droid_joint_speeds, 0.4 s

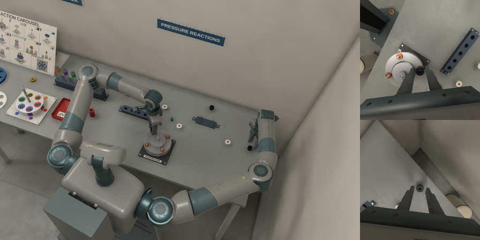R joints 100 47 -107 67 -79 84 -119, 713 -453 56, 0 1 -100, -67 -74 0, 39. L joints 97 24 -88 115 98 -92 -130, 501 44 109, -1 0 -100, 66 75 0, 36. Torso joints 586. Base. Camera -333 -439 1623, 52 21 -83, 46 -89 6

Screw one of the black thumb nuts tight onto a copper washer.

[0.00, 0.00, 0.00, 0.00, 0.00, 0.00, 0.00, 0.69, 0.12, 0.01, -0.13, 0.00, 0.06, 0.13, 2.09, 0.72, -0.003, 0.000, 0.000, 0.000]
